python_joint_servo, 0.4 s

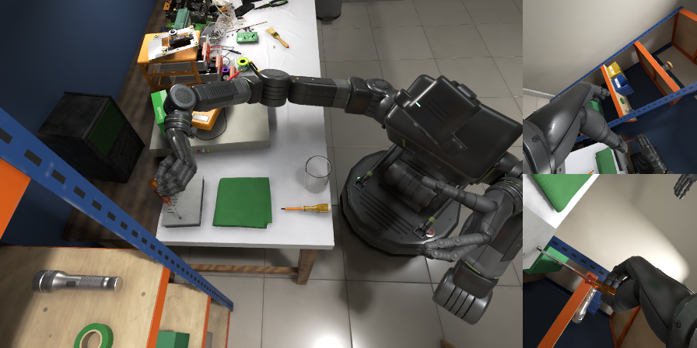R joints -45 136 103 41 141 -62 -144, 837 -343 947, 97 18 -18, -20 98 -9, 15, tips 15 30 124, 22 60 125, 4 60 124, -13 59 121, -28 57 110. L joints 109 9 -11 136 27 -116 122, 529 99 1048, 57 -82 5, -82 -57 8, 96, tips 15 12 123, 21 -106 124, 4 -106 125, -13 -107 122, -28 -104 102. Torso joints 5. Camera 847 73 1530, -30 -42 -86, -74 67 -7
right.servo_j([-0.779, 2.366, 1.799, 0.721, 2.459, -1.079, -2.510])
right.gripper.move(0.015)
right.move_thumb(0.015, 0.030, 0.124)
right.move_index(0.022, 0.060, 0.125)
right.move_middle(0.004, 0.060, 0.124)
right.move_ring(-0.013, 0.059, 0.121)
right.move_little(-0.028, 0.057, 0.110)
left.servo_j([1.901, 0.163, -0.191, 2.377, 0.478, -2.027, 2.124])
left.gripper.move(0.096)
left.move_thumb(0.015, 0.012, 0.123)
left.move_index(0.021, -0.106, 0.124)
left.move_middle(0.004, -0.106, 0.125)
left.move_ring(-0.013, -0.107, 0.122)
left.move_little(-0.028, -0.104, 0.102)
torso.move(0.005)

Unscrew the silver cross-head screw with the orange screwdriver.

right.servo_j([-0.750, 2.288, 1.719, 0.934, 2.358, -0.868, -2.322])
right.gripper.move(0.000)
right.move_thumb(0.019, 0.073, 0.102)
right.move_index(0.019, 0.031, 0.111)
right.move_middle(0.004, 0.052, 0.121)
right.move_ring(-0.012, 0.053, 0.119)
left.servo_j([1.904, 0.163, -0.191, 2.377, 0.478, -2.029, 2.125])
